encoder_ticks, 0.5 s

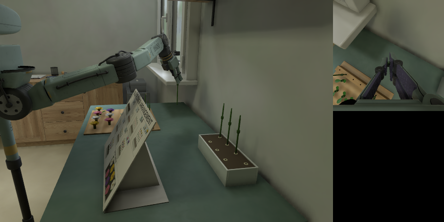R joints -1 105 -82 59 -98 74 32, 885 401 262, 49 29 -82, 51 -86 0, 4. Torso joints 611. Base. Camera 565 -778 465, 20 93 -31, 98 -21 2
2041,3247,1110,2723,928,2892,2412,4,611,0,0,2048

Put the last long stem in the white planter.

2171,3251,1114,2763,930,2905,2439,0,611,0,0,2048
